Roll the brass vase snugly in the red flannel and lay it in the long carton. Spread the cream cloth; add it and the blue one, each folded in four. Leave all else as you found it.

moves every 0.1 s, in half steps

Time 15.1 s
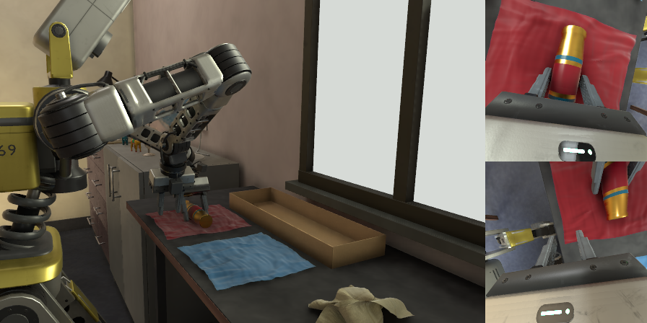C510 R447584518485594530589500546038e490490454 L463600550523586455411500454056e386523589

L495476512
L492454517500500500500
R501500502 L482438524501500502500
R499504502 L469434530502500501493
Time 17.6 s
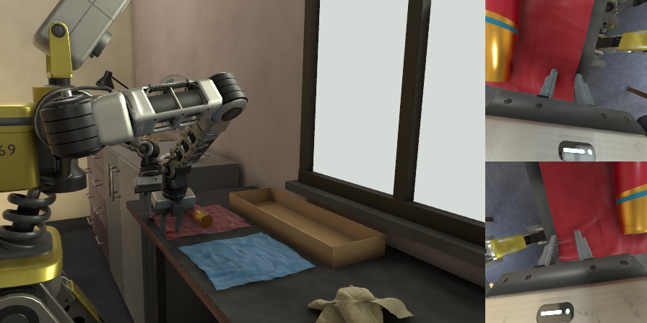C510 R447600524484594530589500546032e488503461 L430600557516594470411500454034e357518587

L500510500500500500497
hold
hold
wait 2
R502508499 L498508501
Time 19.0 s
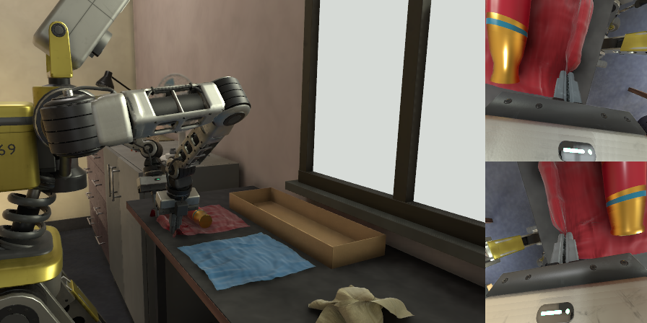C510 R450600525484594531589500546002e490505460 L433600558516594470411500454002e359519587

R507504502 L505504505
L503504503500500500500
hold
hold
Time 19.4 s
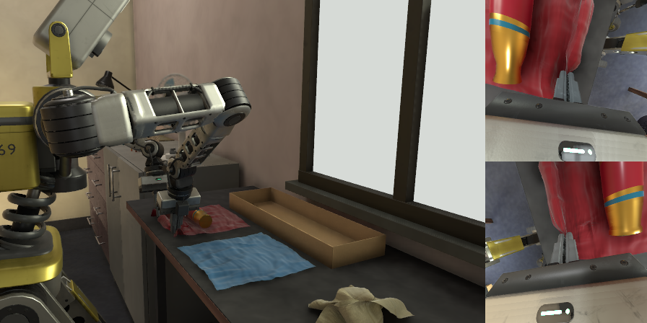C510 R450600525484594531589500546002e490506460 L433600559516594470411500454002e360519587

R504492501 L502494501
R509478502 L505480503
R514458506 L512458507
R522444510 L522442510
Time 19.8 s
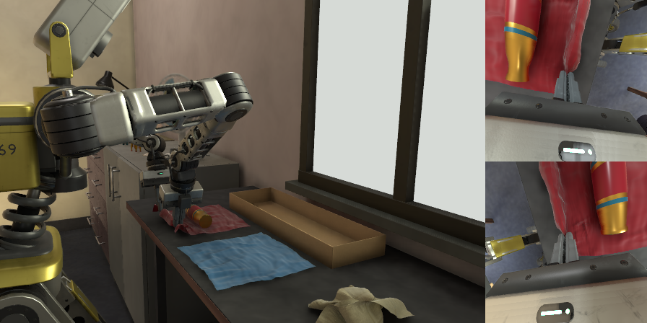C510 R453594526484594531589500546002e491503458 L435594560516594470411500454002e360518587

R534440517 L534438517e516484506
R543446521 L544444523e529484508
R553460526 L553460526e543490511
R561476531 L559476531e553496510
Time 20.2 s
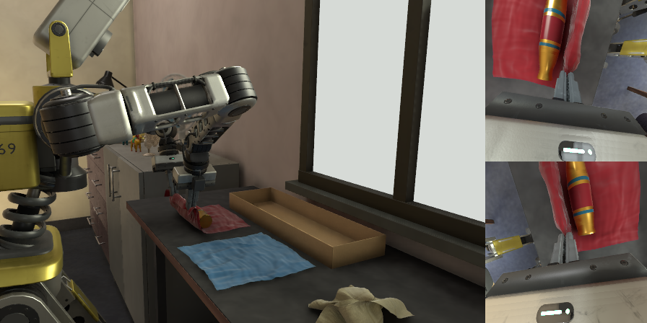C510 R462584531484594531589500546002e493500454 L445584565516594470411500454002e365515589

R561496533 L561496533e559498508
R559514531 L561514531
R551526525 L551526525
R541526520499500498507 L539528520500500500507
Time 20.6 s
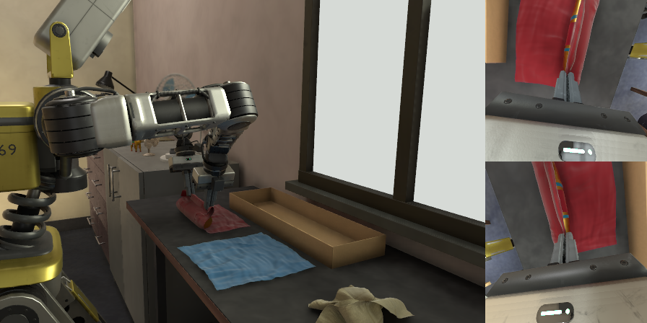C510 R474587537484594530589500546003e494507454 L457587571515594469411500454004e378516590

R527518513 L527518515
R517510510500500500509 L519510509500500500509
R517506510 L517506510
R520508511 L519508509
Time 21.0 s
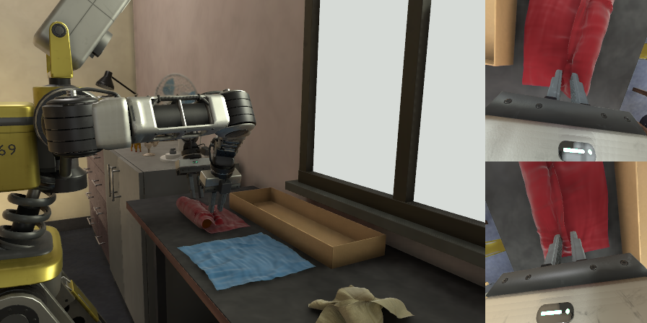C510 R478589539484594530589500546018e493511456 L461589573515594469411500454017e383517590

R520508511 L520506511
R519504509 L519502509
R515488508 L514488506501500498500
R508472506503500497504 L509474502501500496504
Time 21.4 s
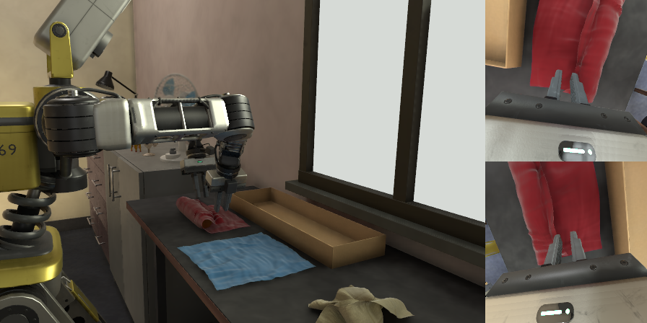C510 R482588542484594531589500546018e492513457 L465588575516594470411501454019e387517590

R492468502512498490500 L498472492499500490500
R478474496520498484517 L486480481497502482518
R467488493528498480500 L478492475495502474500
R460496493531496477500 L475504470494502473500
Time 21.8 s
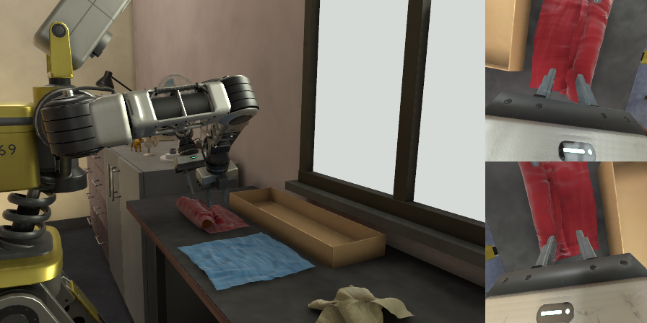C510 R478584541494590543587484546039e494504453 L463584571527591468411510455039e378517590

R458502491529494477518 L474510468494504473517
R459504489526494480500 L475508470495504474500
R462506490524496483500 L478508473495502476500
R469502492525498485515e526560474 L481508476496502478516
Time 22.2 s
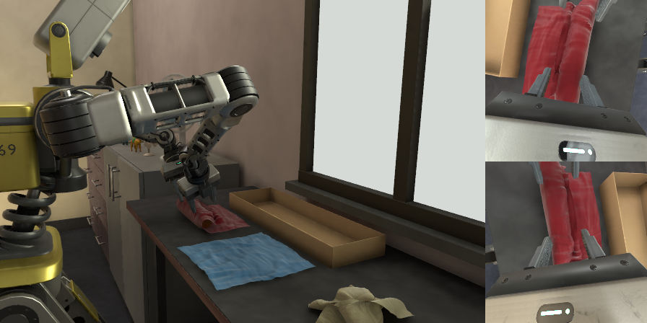C510 R469585539506579562581460544070e494500452 L457587564545582464414528456070e366518589

R474498497523498485500 L481508478497502482500
R481498499517498487500 L485506483498502486500
R490498501510498493500
R498500501 L499500498
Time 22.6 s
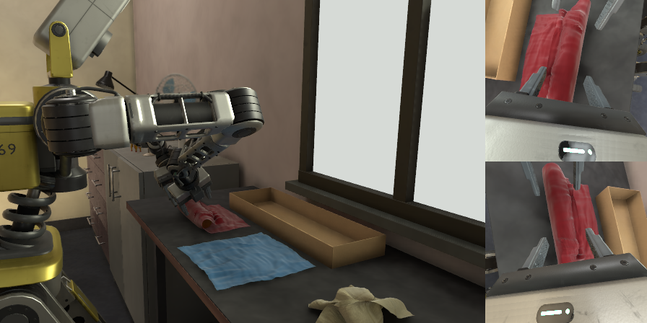C510 R465584538510571570577450540072e497510449 L455587562551577462416534457072e360518587

hold
R500500500 L500500500499500498500
hold
hold
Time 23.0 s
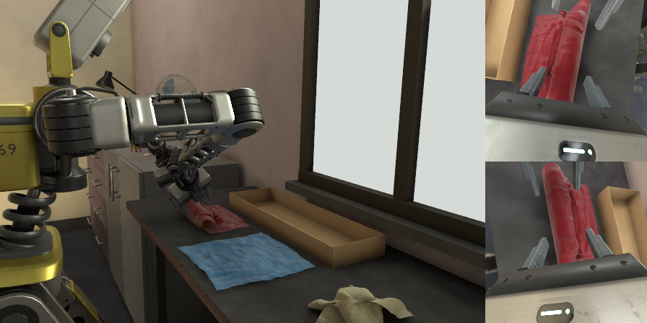C510 R465584538510571570577450540072e497511449 L455587562551577462417535457072e360518587

hold
R501504502499500502500 L505506496497500505500
R501506504 L512516492496500507500
R502512508495500505500 L521528486496500509500
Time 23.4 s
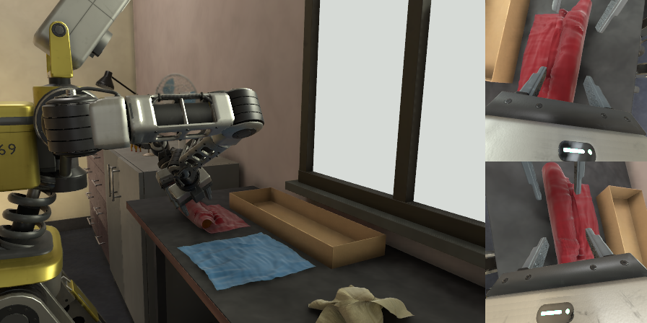C510 R465585539509572569578452540072e497511449 L456590560549578460415531456072e362519588

R503516512494500510500 L524534483494500510494
R504518513495500512500 L522532483496500507500
R503520512495500512500 L515528487499500504492
R503518512493500512500 L508520491
